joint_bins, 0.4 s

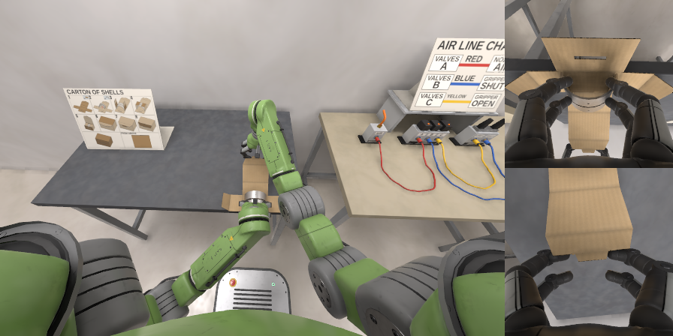R joints -21 18 54 42 130 135 63, 596 0 110, 12 5 -99, 4 100 6, 49, tips 19 -32 131, 18 32 131, -18 32 130, -18 -32 130. L joints -49 -35 44 108 15 -115 -9, 382 1 42, 53 -1 -85, 1 100 0, 48, tips 18 32 147, 18 -32 146, -18 -35 147, -18 35 147. Torso joints 709. Base. Head 2 54. Camera 106 3 697, 59 2 -81, 4 -100 0

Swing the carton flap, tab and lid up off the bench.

106 43 207 164 85 158 112 96 128 128 127 128 128 128 128 128 128 128 128 128 128 132 122 131 128 128 128 97 128 128 128 128 128 128 128 130 127 128 126 128 130 128 128 128 128 128
